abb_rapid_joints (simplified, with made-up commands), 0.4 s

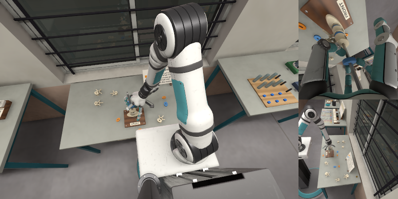R joints -16 32 135 80 35 -156, 383 242 208, -7 56 -82, -9 82 57, 39, tips 0 -24 131, 94 -31 143, 17 23 133, -17 24 134, -93 -30 143. Torso joints 773. Base. Camera 6 179 981, 47 -8 -88, -16 -99 0
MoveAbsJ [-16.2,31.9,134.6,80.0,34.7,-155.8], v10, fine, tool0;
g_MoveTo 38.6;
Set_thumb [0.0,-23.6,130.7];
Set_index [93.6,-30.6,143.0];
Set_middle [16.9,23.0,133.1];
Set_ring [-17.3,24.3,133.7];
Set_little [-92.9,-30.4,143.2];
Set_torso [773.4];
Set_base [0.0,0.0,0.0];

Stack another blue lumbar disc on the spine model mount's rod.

MoveAbsJ [-16.1,37.4,132.9,85.6,34.2,-162.7], v80, fine, tool0;
g_MoveTo 23.7;
Set_thumb [0.0,-24.2,131.1];
Set_index [93.2,-30.6,143.1];
Set_middle [14.1,19.7,131.0];
Set_ring [-14.2,19.8,130.8];
Set_little [-93.4,-30.5,142.8];
Set_base [0.0,-0.1,0.0];
